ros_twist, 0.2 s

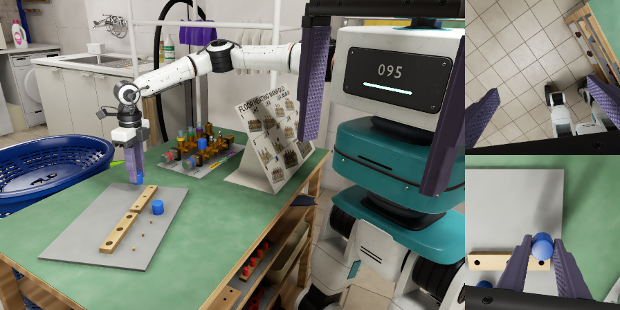R 487 -552 859, 0 0 -100, -77 -64 0, 31. L 474 183 1207, 0 0 -100, 0 -100 0, 128. Base. Camera 737 354 1328, -51 -76 -41, -83 55 1

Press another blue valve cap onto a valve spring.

right_twist: {linear: {x: -0.133, y: -0.046, z: 0.121}, angular: {x: -0.01, y: -0.01, z: -0.16}}
right_gripper: {position: 0.026}
left_twist: {linear: {x: 0.000, y: 0.000, z: 0.000}, angular: {x: 0.00, y: 0.00, z: 0.00}}
left_gripper: {position: 0.128}
cmd_vel: {linear: {x: 0.000, y: 0.000}, angular: {z: 0.00}}
